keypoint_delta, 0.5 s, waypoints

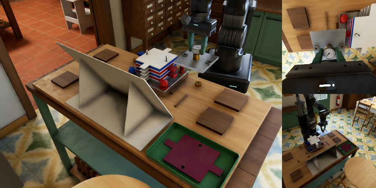R 189 433 805, 1 100 0, -77 1 64, 40. Base. Camera 645, -4 62 78, 100 6 0

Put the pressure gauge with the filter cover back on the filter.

R372470569491500508507499495 B500500500
